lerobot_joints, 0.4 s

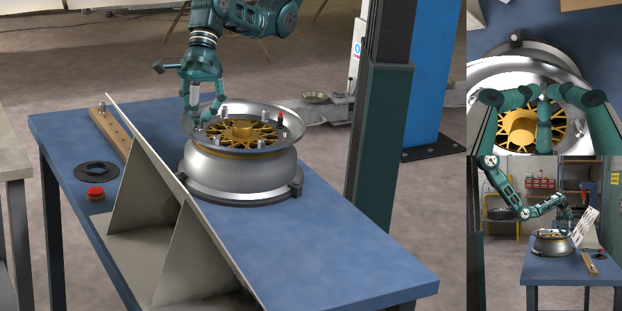R joints -54 28 87 17 -78 156, 354 427 139, 0 0 -100, -18 -98 0, 10, tips 0 -14 151, 11 6 151, -12 7 151. Torso joints 824. Base. Camera 264 2001 813, 1 -90 -44, -100 -3 4
{"j1.pos": -53.8, "j2.pos": 27.8, "j3.pos": 86.6, "j4.pos": 16.5, "j5.pos": -77.8, "j6.pos": 156.3, "grip.pos": 7, "thumb_x.pos": 0.0, "thumb_y.pos": -13.7, "thumb_z.pos": 151.3, "index_x.pos": 10.6, "index_y.pos": 6.1, "index_z.pos": 150.7, "middle_x.pos": -12.3, "middle_y.pos": 7.1, "middle_z.pos": 151.1, "t1.pos": 824.0, "forward.pos": 0.0, "left.pos": 0.0, "turn_left.pos": 0.0}

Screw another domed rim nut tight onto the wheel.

{"j1.pos": -49.9, "j2.pos": 34.8, "j3.pos": 74.7, "j4.pos": 37.6, "j5.pos": -94.2, "j6.pos": 116.5, "grip.pos": 11, "thumb_x.pos": 0.0, "thumb_y.pos": -16.0, "thumb_z.pos": 152.2, "index_x.pos": 13.1, "index_y.pos": 7.2, "index_z.pos": 151.8, "middle_x.pos": -15.0, "middle_y.pos": 8.2, "middle_z.pos": 151.0, "t1.pos": 824.1, "forward.pos": 0.0, "left.pos": 0.0, "turn_left.pos": 0.0}
